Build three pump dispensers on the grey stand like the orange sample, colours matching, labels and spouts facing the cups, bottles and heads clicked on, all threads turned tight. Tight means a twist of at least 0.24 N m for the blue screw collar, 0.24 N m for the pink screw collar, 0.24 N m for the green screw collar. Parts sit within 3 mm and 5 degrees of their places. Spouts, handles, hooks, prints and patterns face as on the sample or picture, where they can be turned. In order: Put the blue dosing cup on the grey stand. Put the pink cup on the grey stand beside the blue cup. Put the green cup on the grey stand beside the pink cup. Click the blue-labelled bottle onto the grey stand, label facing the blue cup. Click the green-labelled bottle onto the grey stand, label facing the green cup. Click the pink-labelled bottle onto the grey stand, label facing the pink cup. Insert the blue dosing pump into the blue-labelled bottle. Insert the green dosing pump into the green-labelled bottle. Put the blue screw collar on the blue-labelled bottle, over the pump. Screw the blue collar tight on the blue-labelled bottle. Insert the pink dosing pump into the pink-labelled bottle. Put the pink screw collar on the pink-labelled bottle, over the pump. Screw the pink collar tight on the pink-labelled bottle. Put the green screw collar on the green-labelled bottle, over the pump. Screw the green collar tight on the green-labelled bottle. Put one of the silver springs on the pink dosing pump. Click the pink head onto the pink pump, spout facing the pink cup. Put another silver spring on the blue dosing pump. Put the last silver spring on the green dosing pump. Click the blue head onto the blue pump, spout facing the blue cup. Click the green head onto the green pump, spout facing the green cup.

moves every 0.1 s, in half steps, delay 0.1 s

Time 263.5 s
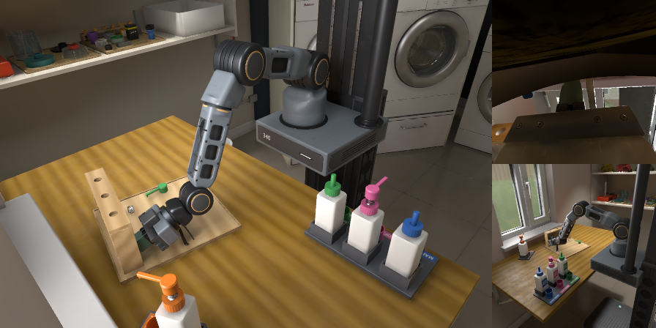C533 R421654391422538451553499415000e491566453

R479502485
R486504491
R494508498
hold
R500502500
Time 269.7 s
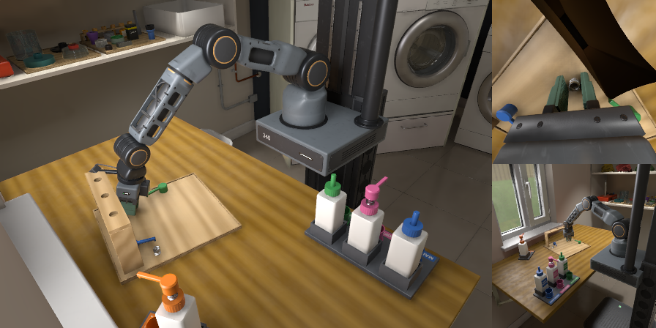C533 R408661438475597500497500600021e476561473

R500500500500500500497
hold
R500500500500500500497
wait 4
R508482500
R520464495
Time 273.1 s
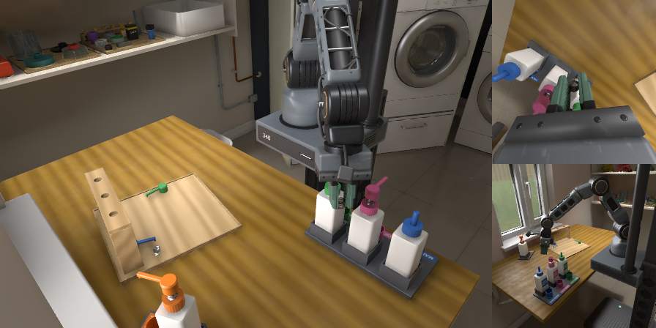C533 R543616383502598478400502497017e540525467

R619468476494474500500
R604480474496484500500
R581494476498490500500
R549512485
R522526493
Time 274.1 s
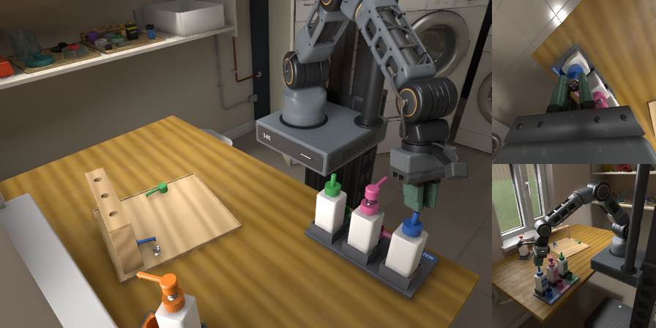C533 R574613376506597475403500476017e551530462

hold
R500512500
R500526500
R500534500
R500534500
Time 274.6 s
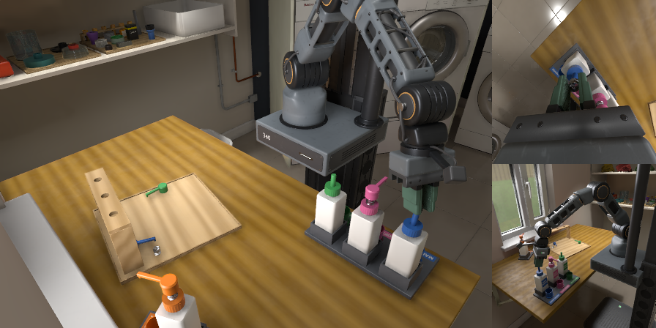C533 R574616376506597475403500476017e551530461

R500530500
R500526500
R500516500
hold
hold
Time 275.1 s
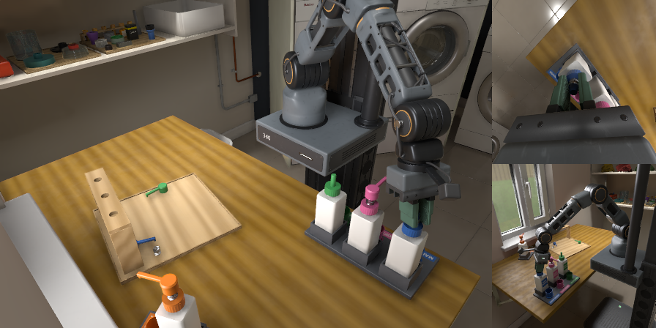C533 R574623376506597475403500476017e552533459

R500500500500500500509
hold
hold
hold
hold
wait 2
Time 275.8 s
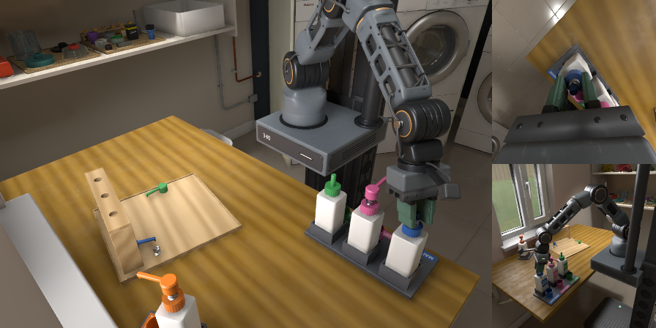C533 R574623376506597475403500476026e552533459

hold
R498478500
R494458502
R478452505
R458464508502504500500
R423488512504514500500
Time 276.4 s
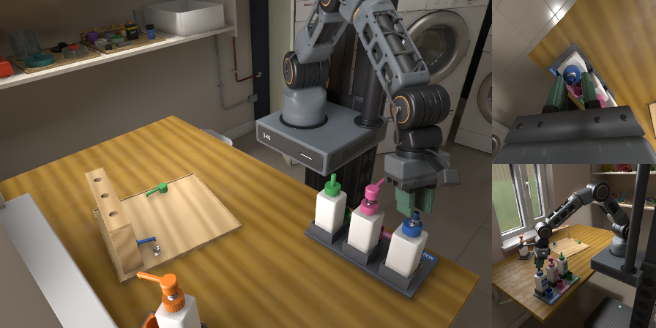C533 R571616376506597475403500476026e551530462

R395512516504522498500
R379530520504532498500
R375536519504538500500
R375540521506542500500
R375542521506542500500
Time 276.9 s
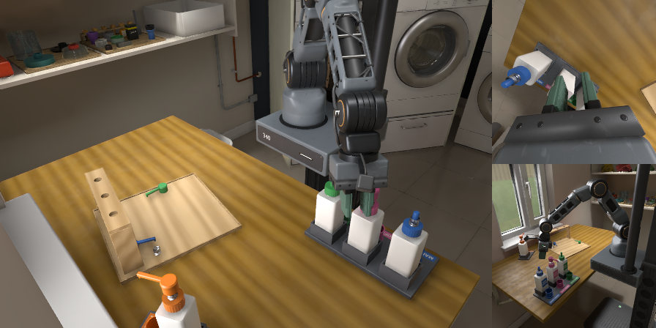C533 R543620381501598478400502502026e541527464

R375542521504544500500
R375540521502544502500
R375540521502542502500
R377540519502542502500
R375542521502544502500
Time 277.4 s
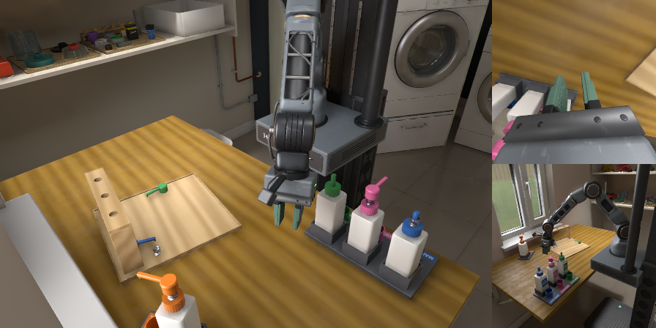C533 R511631386493598482408501539026e529530461

R375540521500544502500
R375540521500542504500
R375540519500542504507
R375540519498542504500
R375540519496544504500
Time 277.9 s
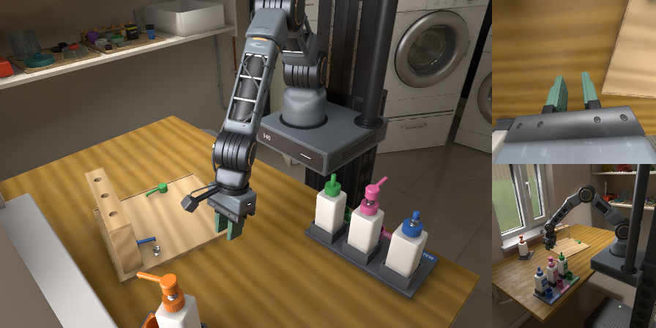C533 R478642391485598487430499571026e515538457

R375540519496542506500
R377540519498540506500
R379540518498534504500
R385536518496526504500
R409528513498514504500
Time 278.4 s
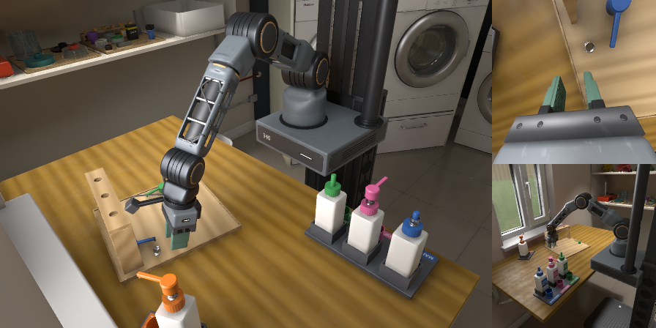C533 R447652396479597491458499591033e499551455

R437520509498506502500
R468510502
R488504501500500502500
hold
hold
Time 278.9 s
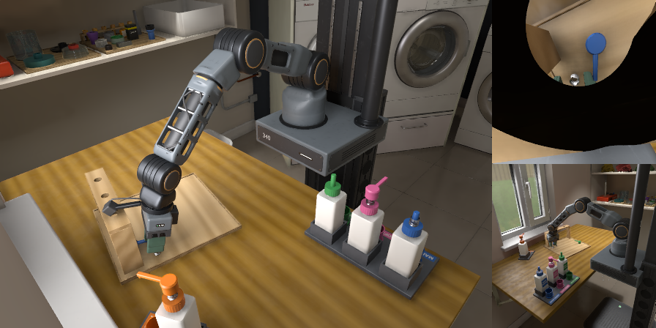C533 R435656398477597491463500593033e491559456

hold
hold
R502510500
R502522500500500500497
R502528500
R500524500
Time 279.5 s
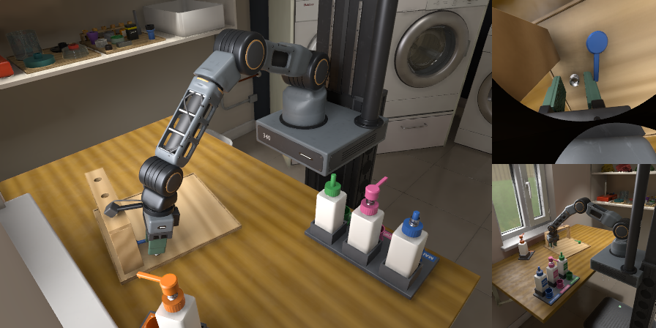C533 R435658398477597491463500593033e491561455

hold
R500504500500500500497
R500500500
R500500500500500500497
hold
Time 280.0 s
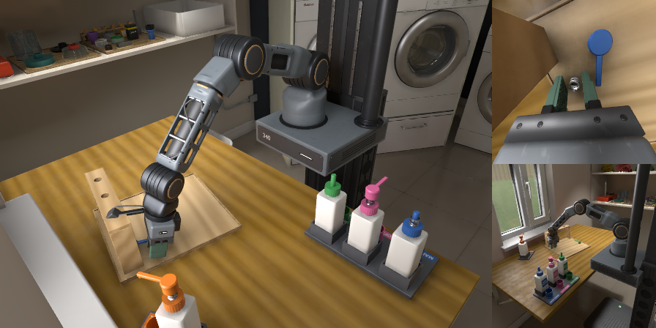C533 R435661398476597491462500593027e491563454

R500500500500500500497
hold
R500500500500500500497
hold
R500500500500500500497
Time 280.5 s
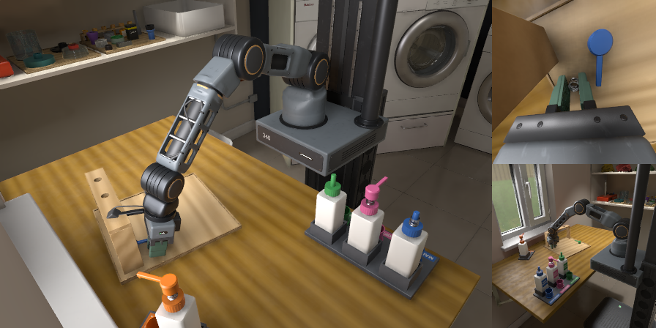C533 R435661398476597491462500593018e491563454

hold
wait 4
R504482502
R514464503500498500500
R544448504500492498500
R574446508502486498500
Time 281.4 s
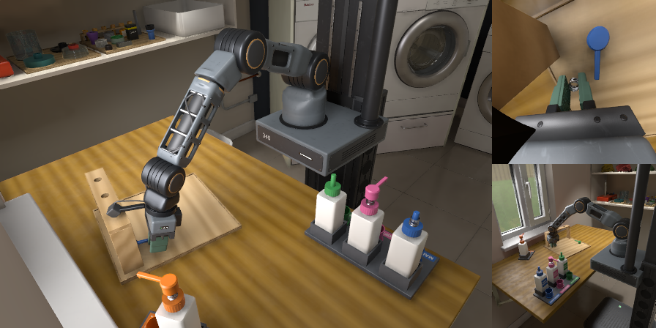C533 R437656398477597491461500592017e492559455

R598446509502474498500
R612448510502466496500
R618450510502460496500
R618450510502458496500
R618450512502456496500
